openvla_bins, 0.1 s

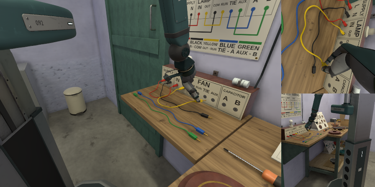R 249 25 594, 50 87 -3, 18 -7 98, 1, tips 15 36 124, 16 58 126, 7 45 63. Base. Camera 368, -2 -89 -45

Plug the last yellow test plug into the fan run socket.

127 125 134 122 117 124 0 128 128 128 128 128 128 128 128 128 128 128 128
